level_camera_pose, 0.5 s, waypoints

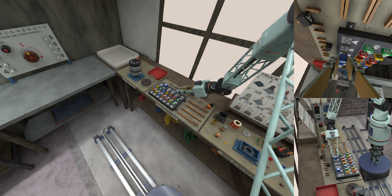R 299 637 665, -54 63 56, -69 4 -72, 26. Base. Camera 711, 0 74 67, 100 0 0
R575659416446563556431504428026 B500500500

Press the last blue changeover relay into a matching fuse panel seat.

R577662415441552562428500430000 B500499500
